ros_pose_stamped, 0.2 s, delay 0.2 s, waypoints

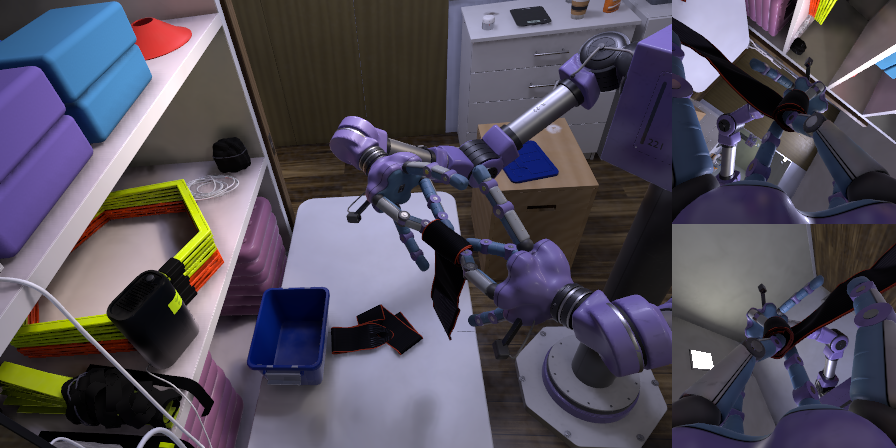R 683 -125 547, 0 97 -22, -99 -4 -16, 1, tips 0 -10 182, 116 0 177, 1 10 184, -116 0 177. L 677 -55 543, 1 -97 -22, 98 -3 17, 3, tips 0 11 182, 146 0 157, 0 -12 183, -146 0 157. Camera 1078 303 1140, -30 -66 -69, -83 54 -15
right_pose: {position: {x: 0.6829, y: -0.1253, z: 0.5465}, orientation: {x: -0.597, y: 0.506, z: 0.404, w: 0.474}}
right_gripper: {position: 0.0012}
right_thumb: {thumb_x: 0.0000, thumb_y: -0.0104, thumb_z: 0.1817}
right_index: {index_x: 0.1158, index_y: 0.0001, index_z: 0.1773}
right_middle: {middle_x: 0.0005, middle_y: 0.0104, middle_z: 0.1839}
right_ring: {ring_x: -0.1159, ring_y: 0.0000, ring_z: 0.1770}
left_pose: {position: {x: 0.6772, y: -0.0552, z: 0.5435}, orientation: {x: 0.598, y: 0.503, z: -0.398, w: 0.480}}
left_gripper: {position: 0.0031}
left_thumb: {thumb_x: 0.0000, thumb_y: 0.0107, thumb_z: 0.1815}
left_index: {index_x: 0.1461, index_y: 0.0000, index_z: 0.1571}
left_middle: {middle_x: 0.0002, middle_y: -0.0120, middle_z: 0.1834}
left_ring: {ring_x: -0.1460, ring_y: 0.0000, ring_z: 0.1575}

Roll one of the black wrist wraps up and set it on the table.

right_pose: {position: {x: 0.6820, y: -0.1246, z: 0.5460}, orientation: {x: -0.595, y: 0.507, z: 0.405, w: 0.474}}
right_gripper: {position: 0.0000}
right_thumb: {thumb_x: 0.0000, thumb_y: 0.0024, thumb_z: 0.1742}
right_index: {index_x: 0.1157, index_y: 0.0001, index_z: 0.1774}
right_middle: {middle_x: 0.0004, middle_y: -0.0097, middle_z: 0.1743}
right_ring: {ring_x: -0.1158, ring_y: 0.0000, ring_z: 0.1771}
left_pose: {position: {x: 0.6772, y: -0.0554, z: 0.5435}, orientation: {x: 0.596, y: 0.505, z: -0.400, w: 0.479}}
left_gripper: {position: 0.0000}
left_thumb: {thumb_x: 0.0000, thumb_y: -0.0003, thumb_z: 0.1765}
left_index: {index_x: 0.1421, index_y: 0.0000, index_z: 0.1611}
left_middle: {middle_x: 0.0002, middle_y: 0.0030, middle_z: 0.1754}
left_ring: {ring_x: -0.1420, ring_y: 0.0000, ring_z: 0.1605}
